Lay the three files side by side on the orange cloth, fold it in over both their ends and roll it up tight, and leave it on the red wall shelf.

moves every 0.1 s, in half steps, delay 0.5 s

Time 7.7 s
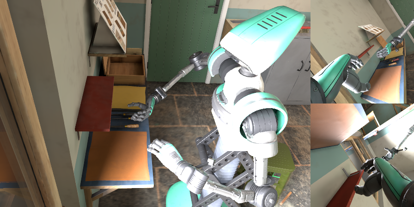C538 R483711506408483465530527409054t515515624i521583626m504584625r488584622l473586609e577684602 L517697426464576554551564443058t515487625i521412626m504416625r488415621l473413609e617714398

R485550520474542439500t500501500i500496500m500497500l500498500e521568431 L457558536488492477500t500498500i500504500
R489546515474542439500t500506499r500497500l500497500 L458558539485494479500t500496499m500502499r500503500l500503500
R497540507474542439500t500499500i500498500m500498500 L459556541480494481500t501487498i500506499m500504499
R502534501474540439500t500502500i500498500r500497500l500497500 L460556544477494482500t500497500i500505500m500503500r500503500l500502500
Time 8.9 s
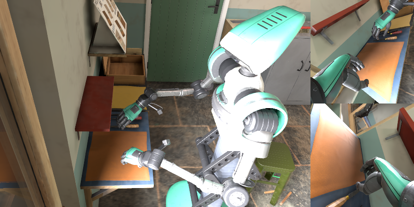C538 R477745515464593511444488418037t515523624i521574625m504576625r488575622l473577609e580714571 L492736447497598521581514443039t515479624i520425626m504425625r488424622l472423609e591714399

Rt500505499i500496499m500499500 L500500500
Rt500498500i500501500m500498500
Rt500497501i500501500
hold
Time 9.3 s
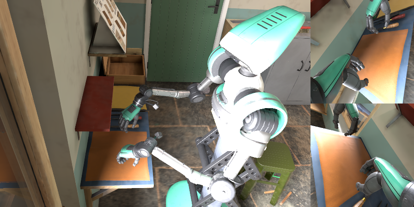C538 R483744509499600500428499430034t515524624i521571625m504575625r488573622l473575609e573715562 L487743454501600501581500441033t515475624i520428625m504426625r488427621l472425609e581713405

R504514502 L504514502
R507538503 L512538503500498500500
R510556502 L518556503
R510560502 L520560504
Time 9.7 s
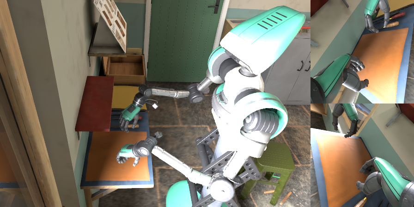C538 R484744509500600500428500431032t515525623i521570625m504573625r488573622l473575609e572715561 L487743454500600500580500441036t515479624i521428625m504428625r488427621l472425609e580713405

R510554502 L514554504
R504542502 L506540501
R500532500 L502528501
R500528500 L500526500
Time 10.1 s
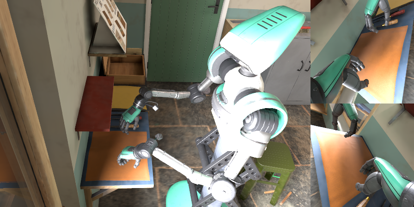C538 R485749510500600500428500431036t515521625i521572625m504572625r488573622l473575609e574715562 L489749454500600500581500441036t515479624i521428625m504428625r488427621l472425609e582714406

R500524500500498500500 L502524501
Lt500497500r500505500l500505500
Rt501500500 Lt501493500i499503500m500501500
Lt502489499i499505500m500503500
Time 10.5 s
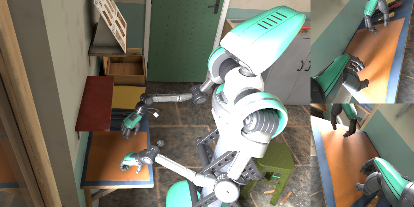C538 R486759510500600500428500431036t515521625i521572625m504572625r488573622l473575609e578717562 L491759455500600500581500441036t515479624i521428625m504428625r488427621l472425609e586716406

Li500505499l500502500
R504518502t501503500r500495500l500496500 L503520497r500502500l500502500
R511512500t501507500i500497500m500499500l500495500e520508498 L510512496t502495500i500503500m500502500r500503500l500503500e516506503
R520508498t502511499i500495500m500498500 L520506493t501499500i500501500
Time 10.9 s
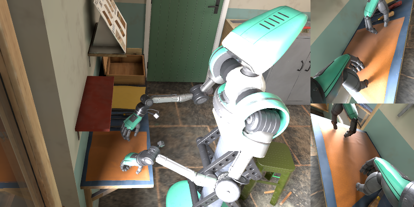C538 R486760510500600501428500430036t514521624i521572625m504572625r488573622l473575609e577716561 L491759455499600500581501441036t514479624i521428625m504428625r488429622l472427609e586716407

R533508494m500497500r500498500 L534506493t501503501r499502500l500502500
R542508494t502505500m500497500r499497500l500497500 L541506489i500501500r499502500l500502500
R546508494t501500501r499496500l500496500 L545506491
R544508495t500497501i500497500m500498500r500496500 L543506490t500504501r500501500
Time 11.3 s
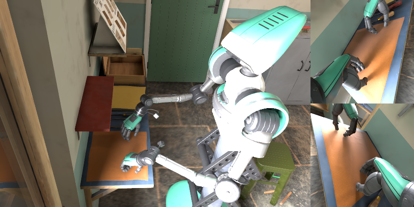C538 R487760510500600501428501430035t514522624i521572625m504572625r488571622l472573609e577717561 L492759455499600500581501441025t514471623i521432624m504430624r488433621l472431609e586716407

R544508495m500498500r500497500l500497500 L541506489
R535496495r500498500l500498500 L534494493i500501500
R520472498501500498500t501496501r500498500l500498500 L519472495t500504501l500501500
R504454502500494500500 L509448493505502504500i500500501l500499500
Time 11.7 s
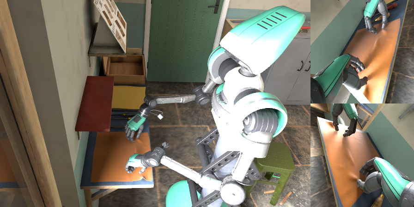C538 R493760509499600500428499430022t515532623i521569625m504569625r487567622l472569609e583718562 L498759454499600500581501441024t515470623i521431625m504431625r487436621l472433609e592717405

R491452507500480500500t500492500i500505500m500505500r500509500l500510500 L511438483513506514500t500504500i500497500m500497500r500495500l500495500
R482464512501468498500t500493500i500506500m500506500 L524448469519510521500t500506500i500495500m500494500r500490500l500490500
R474474515501466498500r500510500l500509500 L534462456521512526500t500508500i500492500m500491500r500487500l500488500
R469482517500466500500 L542476448521512526500t500504500i500496500m500496500r500493500l500493500
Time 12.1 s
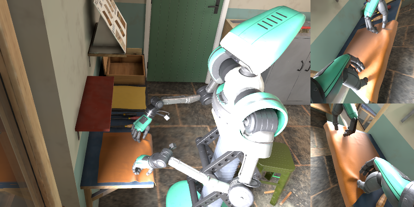C538 R500759507500600500428500430022t515530624i521567625m504567625r487563622l472565609e589719563 L506758452500600500581500441027t515473624i521432625m504432625r487436621l472434609e599717402

R465488520500466500500 L545486445522512525500t500506500i500494500m500494500r500493500l501493500e584448446
R464492524500466500500t500499500l500501500 L544494443522514525500m500497500e578446455
R464496524502466501500 L543502440522512525500t500506500i500494500m500494500r500494500l501495500e571454471
R462498523502466501500 L534504451517508520500l500496500e554472490
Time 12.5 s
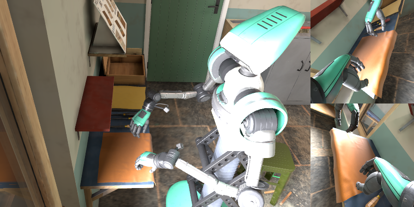C538 R498751509500600500440500420034t515522624i521571625m504572625r487570622l472573609e584717567 L509747448489599510577515438035t515478624i521428625m504428625r487430621l472427609e605714395

R463498521500468500500 L515502474
R471498516500476500500 L503502493
R485500509500486500500 L500502500500500500500
hold
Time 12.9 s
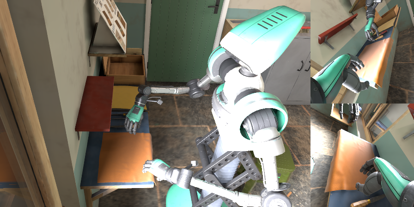C538 R491748513500600500462500408036t515521624i521573625m504573625r487573622l472575609e573712569 L517743438473592527566539435048t515485624i521422625m504421625r487421622l473419609e622704384

hold
hold
hold
R499502523500492500500
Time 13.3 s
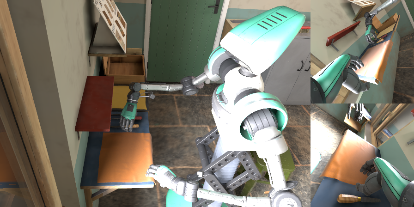C538 R484748517500600500481500402037t515521624i521573625m504573625r487573622l472575609e563708569 L520744433467588534562547437054t514488624i521419625m504418625r487418622l473415609e629700383

R496504544500482500500
R496508555500478500500 L500500500
R498516551500478500500
R497530542502478501500
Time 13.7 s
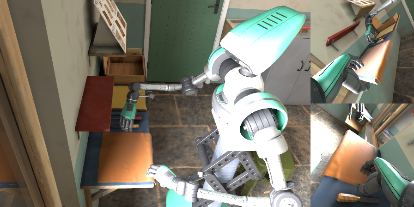C538 R484748517500600500482500402037t515521624i521573625m504573625r487573622l472575609e562707568 L520744433467588534562547437054t514488624i521419625m504418625r487418622l473415609e629700383

R499538528502480501500
R499538513501486498500
R498530504
R499526502
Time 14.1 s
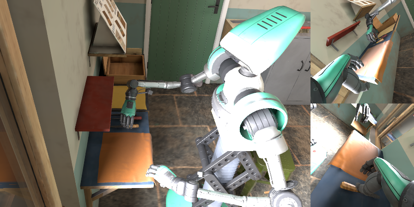C538 R484749526500600500494500400037t515521624i521573625m504573625r487573622l472575609e561705571 L520744433467588534562547437054t514488624i521419625m504418625r487418622l473415609e629700383

R502524501
hold
R501506498
Rt500505500i500495500m500495500r500494500l500494500
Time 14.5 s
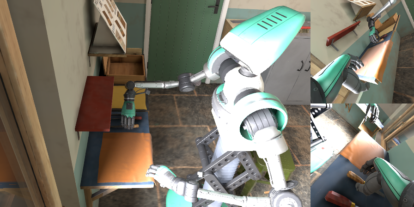C538 R483757531500600500507500400037t515521624i521573625m504573625r487573622l472575609e559704571 L520744433467588534562547437054t514488624i521419625m504418625r487418622l473415609e629700383

Rt500510500i500490500m500490500r500489500l500488500
Rt500511500i500489500m500489500r500488500l500488500
Rt500510500i500488500m500489500r500494500l501495500
R500506504t500508500i500494499m500495500r500494500l501495500
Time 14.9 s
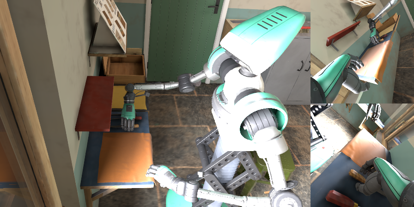C538 R483760531500600500507500400037t515521624i521572625m504573625r487573622l472575609e558704570 L520744433467588534562547437054t514488624i521419625m504418625r487418622l473415609e629700383

R500506504502500501500t500497500i500493499m500501500
Rt501508497i500494498m500497498r500495500l500495500
Rt502518493i500488496m500493497r500497499
Rt503529488i499485494m500492497r501496498
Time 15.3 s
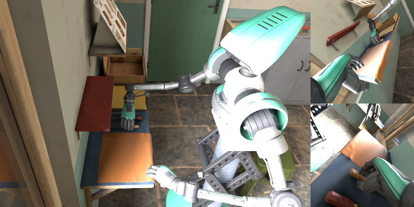C538 R483760530500600499507499400020t515529624i521566626m504563625r487563622l472564609e558704569 L520744433467588534562547437054t514488624i521419625m504418625r487418622l473415609e629700383

Rt503527489r501496498
R501494503i499484494m501493497l500499500
R501470503t502525490m501492497r500498499
R500462500i500483494
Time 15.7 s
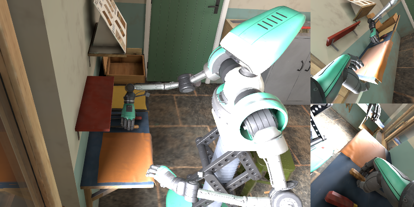C538 R483760531500600499507499400016t515531624i521562626m504561625r487558622l473560609e558704569 L520744433467588534562547437054t514488624i521419625m504418625r487418622l473415609e629700383

R500474500
hold
hold
hold
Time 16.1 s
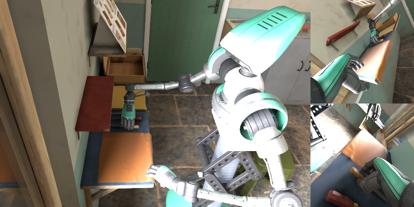C538 R484759531500600500507500400013t516533623i520563625m504560625r488557621l473558609e559704570 L520744433467588534562547437054t514488624i521419625m504418625r487418622l473415609e629700383

R502468479500512500500
R507440457500524500500
R511438433500528500500
R514458417498528499500
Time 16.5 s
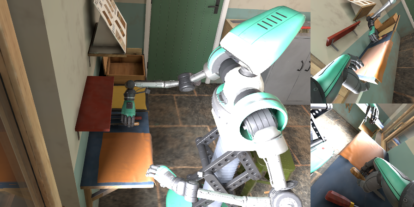C538 R484754531500600500507500400013t516533623i521562625m505561625r488557621l473558609e559703571 L520744433467588534562547437054t514488624i521419625m504418625r487418622l473415609e629700383

R515476404498528499500
R513486403499530502500
R513494403499530502500e511524455
R513498403497530501500
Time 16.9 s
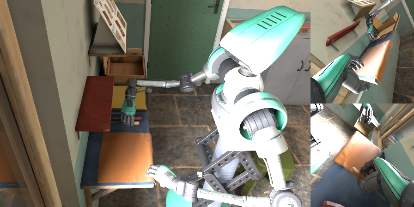C538 R484747525500600500496500400013t516533623i521562625m505561625r488556621l473558609e560704572 L520744433467588534562547437054t514488624i521419625m504418625r487418622l473415609e629700383

R513502403498528499500
R513506403500528500500
R511508403499528502500t500525490m500491496r500500501
R511512403497530501500e496506459
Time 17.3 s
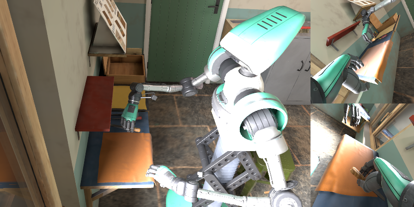C538 R486742506500600501475500403013t516533623i521562625m505561625r488556621l473558609e562708566 L520744433467588534562547437054t514488624i521419625m504418625r487418622l473415609e629700383

R512520405498530499500e480494474
R511526413500526500500r500498499e473486482
R507532447499516502500e477486497
R502536481e485488511
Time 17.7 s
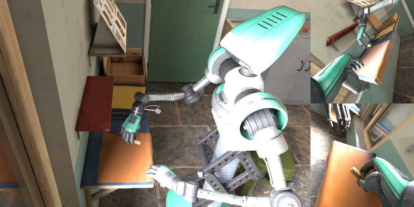C538 R489743485500600500455501411013t516533623i521562625m505561625r488556621l473558609e563712555 L520744433467588534562547437054t514488624i521419625m504418625r487418622l473415609e629700383

R499538502e495496513
R498536504
R501538503
R500534500t501519493i499488496m500492496r500499500
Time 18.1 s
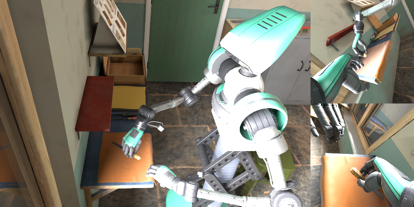C538 R491748466500600500439501421013t515533623i521562625m504561625r487557621l473558609e560712548 L520744433467588534562547437054t514488624i521419625m504418625r487418622l473415609e629700383

R500522500500500500500t500507498i500496499m500497499
Rt500499500i500501500m500501500r500501500l500501500
Ri500501500m500502500r500501500l500502500
Rt499499500i500502500m500503500r500502500l500503500
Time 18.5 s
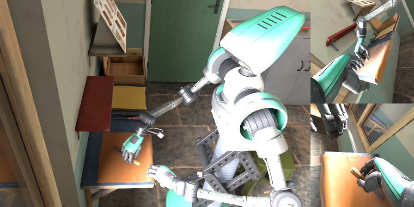C538 R491756466500600500438500422013t515533623i521562625m504561625r487557621l473558609e559711550 L520744433467588534562547437054t514488624i521419625m504418625r487418622l473415609e629700383

Rt499498500i500502500m500503500r500503500l500503500
hold
hold
R500494500t500499500m500502500r500506500l500506500
